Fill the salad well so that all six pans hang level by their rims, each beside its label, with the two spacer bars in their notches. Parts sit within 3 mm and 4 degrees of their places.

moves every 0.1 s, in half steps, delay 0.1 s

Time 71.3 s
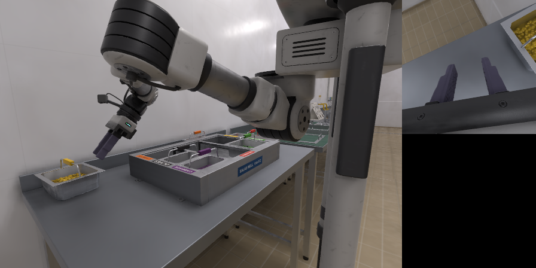C509 R419541394444575466449501586040e477481328

R429508548501558501500
R432510548501560501500
R432510548500560503500
R435510548500560503500
R433508550501560501500
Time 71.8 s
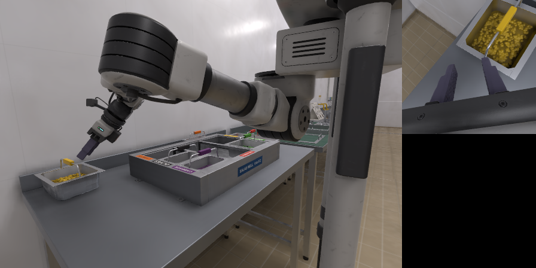C509 R404543405434575494492500600040e477486325

R435508548501558501500
R437508548501558501500
R444508544501554501500
R451506539501548501500
R462504531501536501500e486518514
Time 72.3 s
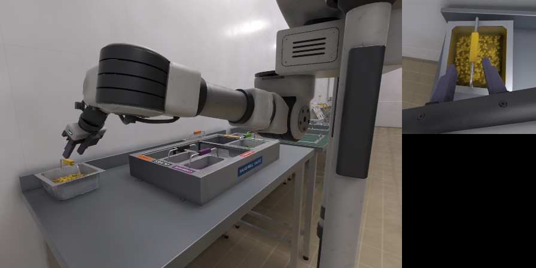C509 R387545417439574529544500590040e473496326

R471504525501528501500
R481502515501518501500
R489502509500512500500
R496500504
hold
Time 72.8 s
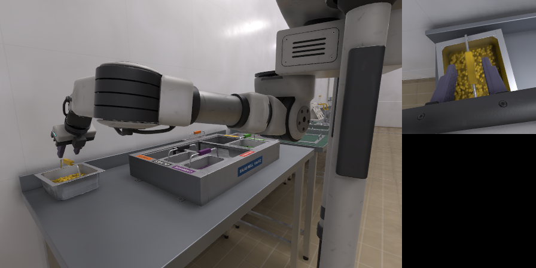C509 R382546422445573540559500580040e471499328

hold
R497512503
R493526504
R490538507
R489540506
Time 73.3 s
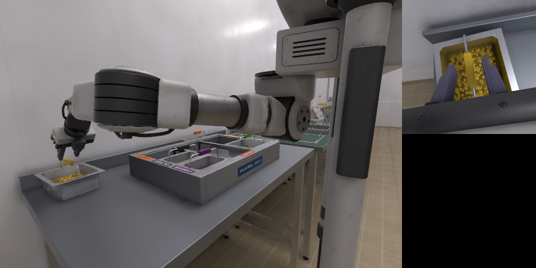C509 R380551423446574541560500580040e470501330

R489534506
R492526506
R496514504
R500506500
hold
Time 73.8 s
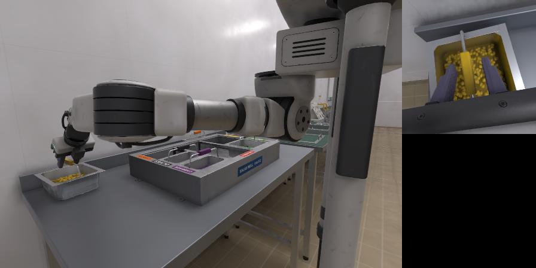C509 R379556424446574541560500580040e469504331

R500500500500500500460
hold
hold
hold
hold
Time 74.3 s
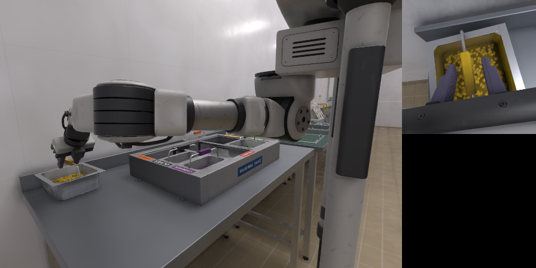C509 R379556424446574541560500580031e469504331

hold
hold
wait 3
R500480500
R503458503
R509424508501502501500
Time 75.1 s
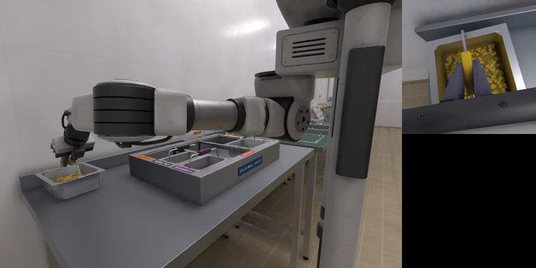C509 R379553424446574540560500580014e469503331

R522402515501506501500
R540400527501514501500
R559414543501520501500
R576440556501524501500
R588458567500528500500
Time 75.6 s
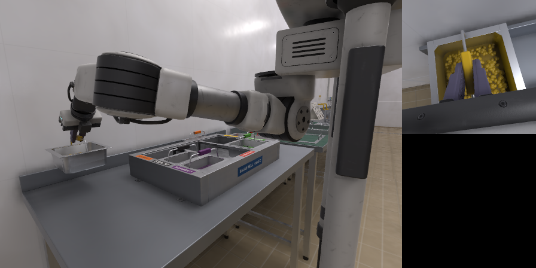C509 R388534430450574546568499574014e471495331

R599480573500532500500
R602490576500534500500
R602498573501534501500
R601498574500534500500
R602500573500534500500
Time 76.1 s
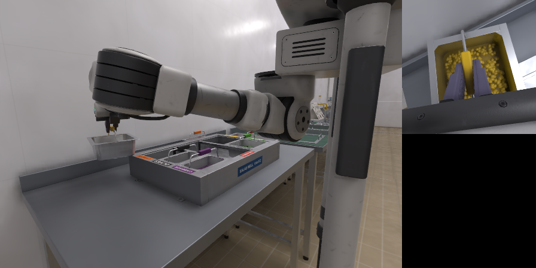C509 R412530448465573558585500552014e470493332

R602498573500534500500
R602496573500534500500
R601496571500532500500
R603498571500532500500
R603498571501532501500
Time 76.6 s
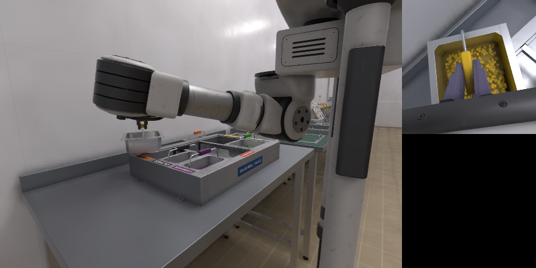C509 R437530467483574565597500526014e466494339

R603496571500534500500
R602496570500534500500
R602496570500534500500
R602498570501534499500
R603496568501532499500
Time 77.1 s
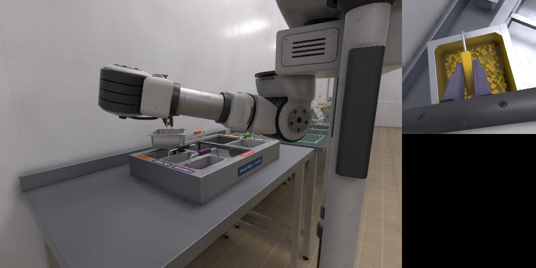C509 R465530487504574568600500494014e460496357

R602496567501532501500
R602496567501534501500
R601496568500534500500
R601496568500532500500
R602496567500532500500
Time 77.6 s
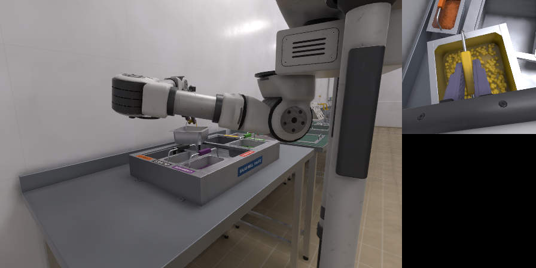C509 R488530502522574564595500469014e458497374

R602496567500532500500
R600496566501534499500
R595496563503532500500
R588496556501528501500
R572494546500522500500
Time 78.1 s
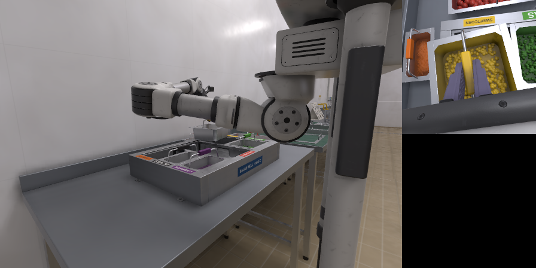C509 R515530520540573555581500442014e461500404

R557494535500518500500
R536496523501512499500
R523496514500508500500
R509496505
hold
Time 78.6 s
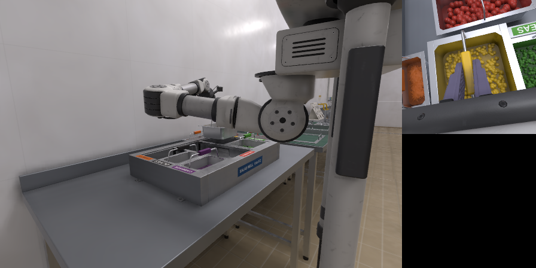C509 R524530526545574550575499434014e465501414

hold
R499510499
R499526499
R498544496
R498550496
R497554494
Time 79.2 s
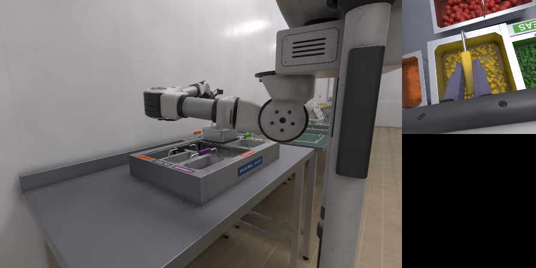C509 R524536526545574551575500434014e464505413

R497552497
R497542497
R500532497
R500520497
R500514497
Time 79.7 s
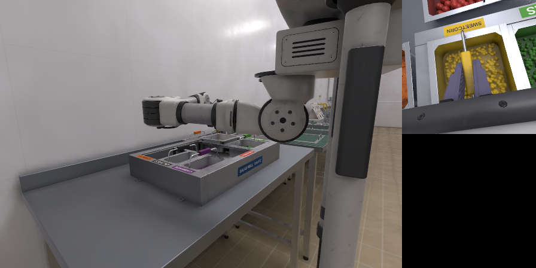C509 R524547525545574551575500434014e463509412

R499506501
R499502504
R500498508
R500498508
R499498507
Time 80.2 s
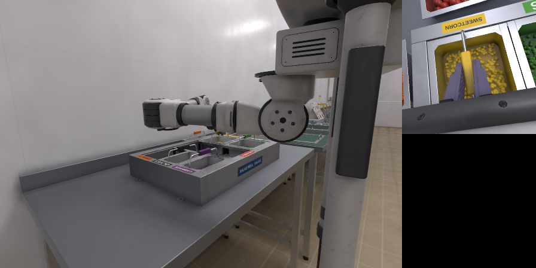C509 R524550526545574550575500434014e464511413

R499500504
R497502503503500500500
R497504500
hold
hold
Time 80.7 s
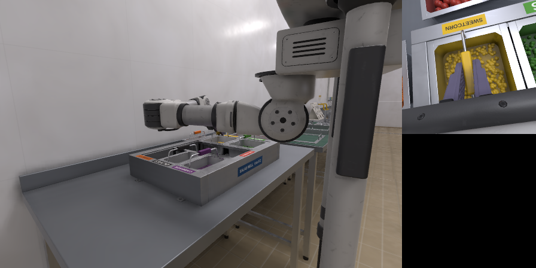C509 R524550526545573551575500434014e464511413

R499502501500500500526
R499500501
hold
hold
hold
hold
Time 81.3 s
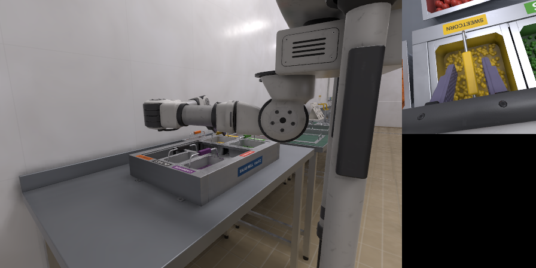C509 R524550527545573551575500434040e464511413

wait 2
R497484497
R496466493
R491442492
R489434495
R482438505
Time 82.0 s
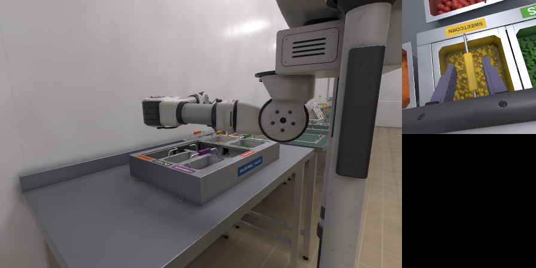C509 R522542525545573551575500434040e463507412

R472454520
R457474542500498500500
R446490562500496500500
R437496578500496500500
R431498584500496500500
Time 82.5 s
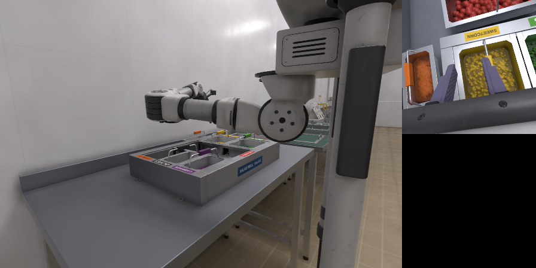C509 R514534533545573551576500435040e466505416

R428498586
R430500585500496500500
R435502582501496501500
R442506572501496501500
R455518556
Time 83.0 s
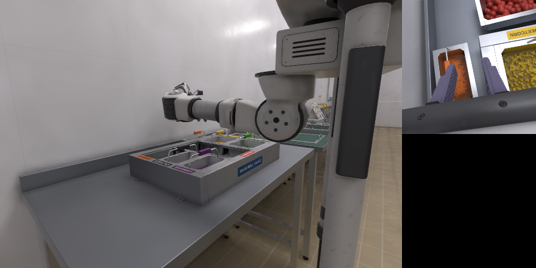C509 R497535553544574552577499436040e477506434

R467532540
R481546523
R490550510
R496542502499498501500
R499528501
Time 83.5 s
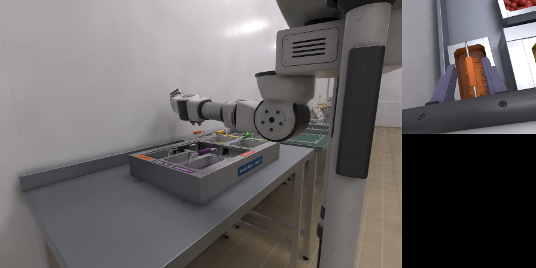C509 R490545562543574552578499437040e487510444

R500512500
hold
hold
hold
hold
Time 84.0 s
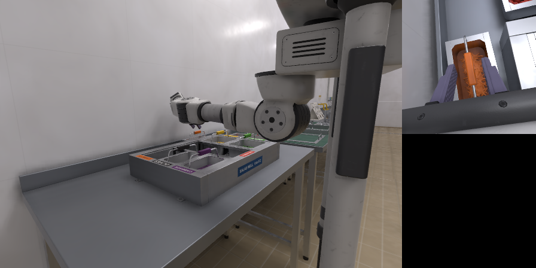C509 R490547562542574552578499438040e486511444

R502512504
R506526508
R509538511
R507540513
R504536510
R504528507
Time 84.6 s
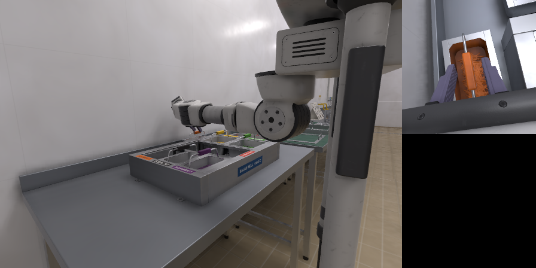C509 R491554564542574552578499437040e489515446

R503516503
hold
hold
R499500501500500500460
hold
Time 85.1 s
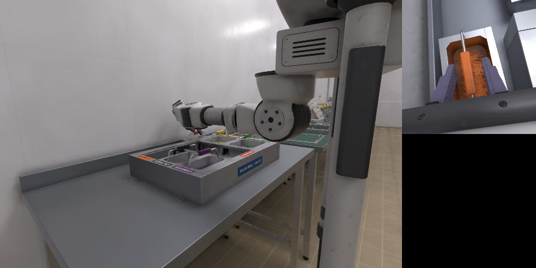C509 R492557565542574552578499437040e490516447

hold
hold
hold
hold
hold
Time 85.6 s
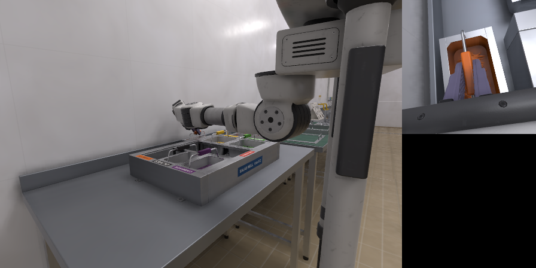C509 R492557565542574552578499437014e490516447

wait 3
R501482499
R500460497
R498428490503500500500
R494410480
R488406461
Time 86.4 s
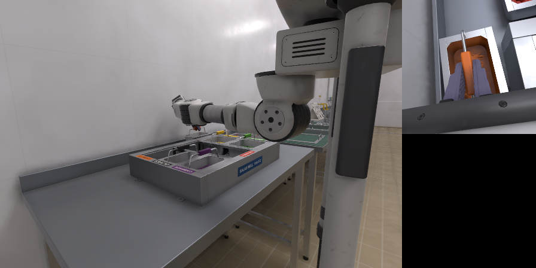C509 R492548564542574552578500438014e489512446

R485414444
R477434423500502500500
R471454409
R467476396
R466490390499502499500
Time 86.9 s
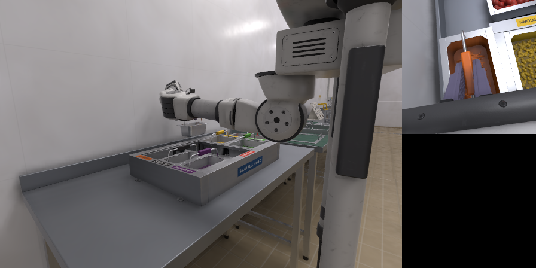C509 R485531544542574553578500437014e471505425

R466498390
R466500390499504499500
R466500390
R465498389
R465498389501502499500
